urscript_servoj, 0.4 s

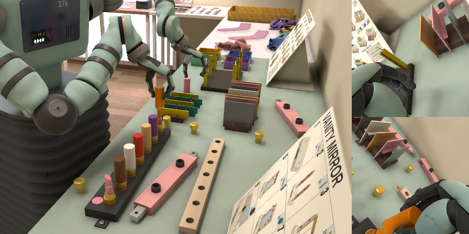R joints 57 -1 -57 111 64 -137 109, 358 134 143, 0 0 -100, 91 41 0, 19, tips 13 23 105, 21 54 105, 5 54 105. L joints 89 121 -128 144 40 -72 141, 282 463 95, 1 -1 -100, -64 -77 0, 50, tips 13 -8 104, 20 -71 105, 5 -70 105. Torso joints 221. Base. Camera 889 -613 513, -48 76 -43, 84 54 1
servoj([0.9955, -0.0094, -0.9896, 1.9350, 1.1240, -2.3972, 1.9103]) # right
rq_move(196) # right
set_thumb([0.013, 0.023, 0.105]) # right
set_index([0.021, 0.054, 0.105]) # right
set_middle([0.005, 0.054, 0.105]) # right
servoj([1.5488, 2.1041, -2.2322, 2.5132, 0.7059, -1.2635, 2.4612]) # left
rq_move(98) # left
set_thumb([0.013, -0.008, 0.104]) # left
set_index([0.020, -0.071, 0.105]) # left
set_middle([0.005, -0.070, 0.105]) # left
set_torso([0.221])
set_base([0.000, 0.000, 0.0000])

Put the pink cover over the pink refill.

servoj([0.9969, -0.0089, -0.9854, 1.9346, 1.1262, -2.3968, 1.9081]) # right
rq_move(242) # right
set_thumb([0.013, 0.033, 0.102]) # right
set_index([0.020, 0.050, 0.104]) # right
set_middle([0.005, 0.048, 0.103]) # right
servoj([1.4083, 2.2459, -2.2379, 2.5078, 0.5328, -1.1140, 2.4309]) # left
set_base([0.000, 0.000, 0.0003])
